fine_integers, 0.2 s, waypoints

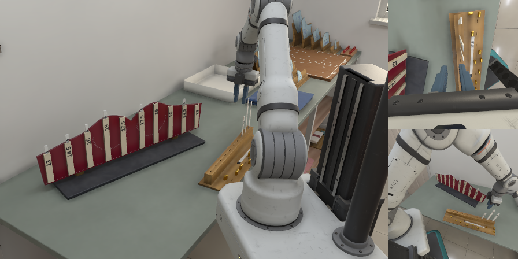R -82 -585 202, 1 -1 -100, -74 67 -1, 22. Base. Camera 461 682 768, -25 -85 -46, -97 26 4
-8185,-58540,20231,-12751,28656,-152,2162,0,0,0

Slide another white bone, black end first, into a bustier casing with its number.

-9186,-57527,18312,-12739,28659,-143,2162,13,-1,0
